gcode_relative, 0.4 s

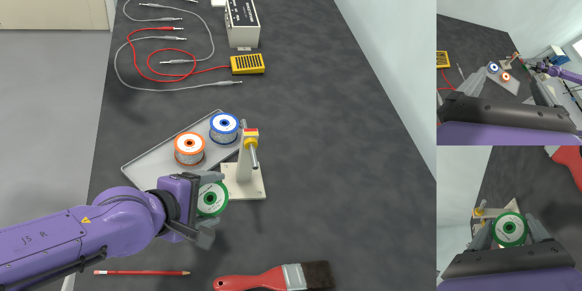R 641 -55 116, 58 62 -54, -3 -64 -77, 69. L 461 352 328, 70 -57 -43, -42 -82 40, 94. Camera 637 -466 705, 1 67 -74, 100 5 6

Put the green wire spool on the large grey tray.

T1 G91 G1 X-32.5 Y31.7 Z-9.4 A-10.3 B-8.7 C9.9 S59.5
